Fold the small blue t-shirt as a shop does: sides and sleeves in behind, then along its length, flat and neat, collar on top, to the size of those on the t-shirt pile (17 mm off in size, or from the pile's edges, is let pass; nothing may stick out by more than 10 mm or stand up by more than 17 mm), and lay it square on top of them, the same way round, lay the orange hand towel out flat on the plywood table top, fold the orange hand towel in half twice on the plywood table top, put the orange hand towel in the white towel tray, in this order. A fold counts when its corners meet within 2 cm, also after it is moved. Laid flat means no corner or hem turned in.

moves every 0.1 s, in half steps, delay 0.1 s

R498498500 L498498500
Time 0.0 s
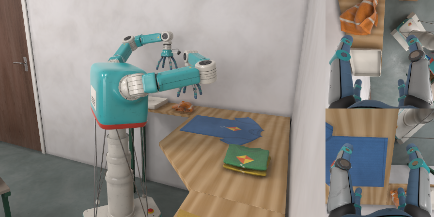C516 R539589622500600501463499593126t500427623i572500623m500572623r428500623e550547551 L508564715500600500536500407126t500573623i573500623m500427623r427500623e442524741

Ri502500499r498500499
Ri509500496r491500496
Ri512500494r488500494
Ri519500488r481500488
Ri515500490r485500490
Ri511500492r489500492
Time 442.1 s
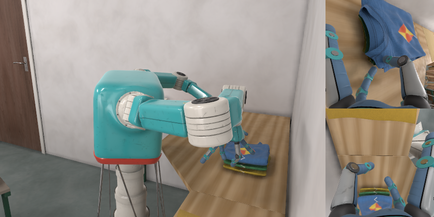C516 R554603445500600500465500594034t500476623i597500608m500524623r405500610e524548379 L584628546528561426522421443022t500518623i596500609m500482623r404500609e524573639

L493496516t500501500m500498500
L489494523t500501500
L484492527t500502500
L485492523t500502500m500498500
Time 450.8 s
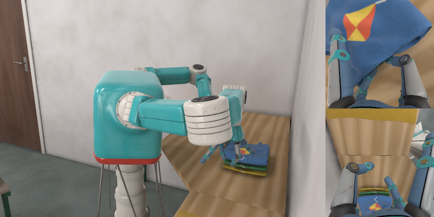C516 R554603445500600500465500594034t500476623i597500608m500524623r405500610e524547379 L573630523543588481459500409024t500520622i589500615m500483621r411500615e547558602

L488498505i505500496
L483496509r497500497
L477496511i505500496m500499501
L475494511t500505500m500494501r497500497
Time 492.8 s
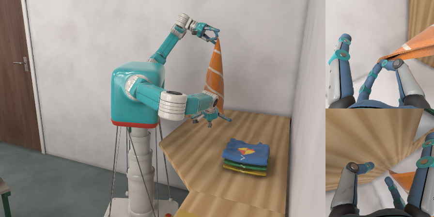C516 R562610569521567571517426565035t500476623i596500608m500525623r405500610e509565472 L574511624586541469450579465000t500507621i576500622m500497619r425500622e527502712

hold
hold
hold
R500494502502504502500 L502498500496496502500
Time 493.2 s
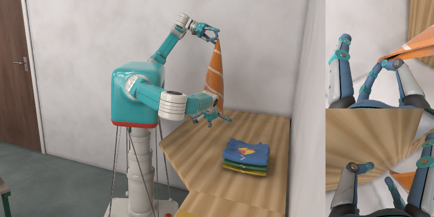C516 R562610569521567571517426565035t500476623i596500608m500525623r405500610e509565472 L574511624586541469450579465000t500507621i576500622m500497619r425500622e527502712

R502490504504510504500 L508498500492492504500
R504486506508518506500 L512498499486488507500
R504484508509524511500t500499500 L516498499481484511500
R503482510511526513500 L518498499481482511500
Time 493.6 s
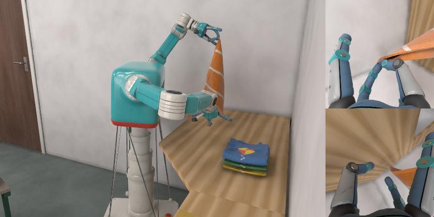C516 R563608570525565572526424560035t500476623i596500608m500525623r405500610e509564472 L576511624586542472449574455000t500507621i576500622m500497619r425500622e528502711

R505482510511524511500 L518500497481484511500
R505484510511524511500 L516498499479484511500
R507484510513524513500 L516498499479482511500
R507484510513524513500 L518500499481482511500
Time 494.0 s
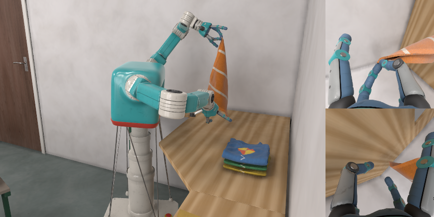C516 R565604572534561572545423545036t500475623i596500608m500525623r405500610e509564472 L581511624586546477451560437000t500507621i576500622m500497619r425500622e531502707

R505486510513524511500m500501500 L518500499481482511500
R505486510513524511500 L518498499481484511500
R507486510515524511500 L518498499479484511500
R507486510515522511500 L518498499479482511500
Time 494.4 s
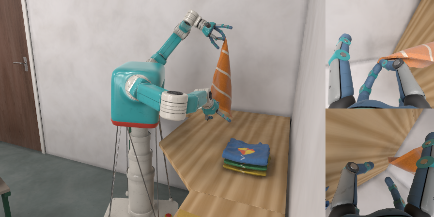C516 R566602575541557571558423528037t500475623i596500608m500525623r405500610e510566473 L585512624584551481455545423000t500507621i576500622m500497619r425500622e533502704

R507488512515522513500 L518498499481482511500
R507490510515522511500 L516498499481484511500
R507490512517522511500t500499500e508522506 L516500499481484511500
R509490513517522511500 L518500499481482511500
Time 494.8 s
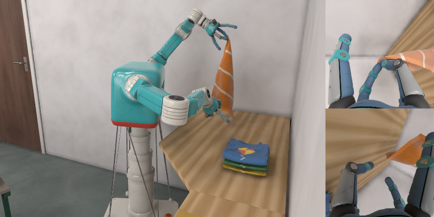C516 R568600577547553571567426511037t500475623i596500608m500525623r405500610e511569474 L589512623582555484461532413000t500507621i576500622m500497619r425500622e534503702

R509492513517520511500 L518498499479482511500
R509494511517520511500 L518498499479482513500
R507494512518522509500 L516498499481484511500
R507496512518522509500 L518498499481484511500
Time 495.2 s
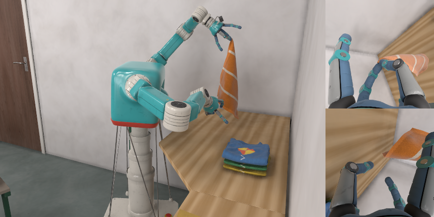C516 R571599579553548569573432491038t500474623i596500608m500525623r405500610e513576475 L593513623579560486472515405000t500507621i576500622m500498619r425500622e536503699

R509496513518520509500 L518498499481482511500e503500486
R509496513520520509500 L518500499479482511500e503500486
R509496513520520509500m500501500 L516498499479482511500
R509496513520520509500 L516498501481482511500
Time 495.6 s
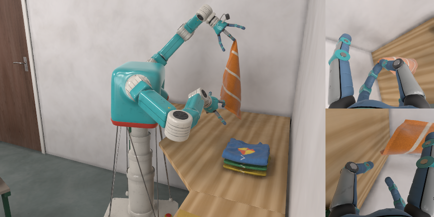C516 R573598582562542567575442468038t500474623i596500608m500526623r405500610e515588480 L598513623575565487485497401000t500507621i576500622m500498619r425500622e538504695

R511496515520520507500 L518498499481484511500
R511496515522520507500 L518500499481484511500
R511498515522518509500 L518498499479482511500
R511498515522518507500 L518498499479482511500m500526476
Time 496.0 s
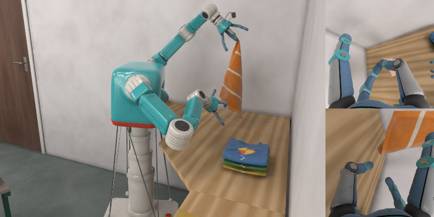C516 R576598585568537564573452451039t500474623i596500608m500526623r405500610e516597485 L601514623571569487497484401000t500507621i576500622m500498619r425500622e539505693

R511498515522520507500 L518498499481484511500
R511496515522520507500 L518498501481484511500
R513496515524520507500 L518498499479482511500
R513498515524520507500 L516498499481482511500
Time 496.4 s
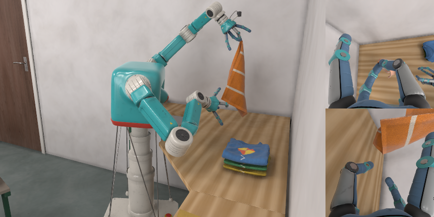C516 R579598588574531559567465434039t500474623i596500608m500526623r405500610e516608493 L606514623567573485512470405000t500507621i576500622m500498619r425500622e541506690

R513498517524520507500e499544546 L516498499481482511500
R513496517524520507500 L518498501481482511500
R513498517524520507500 L518498501479484511500
R513498517524520505500 L516500499479484511500
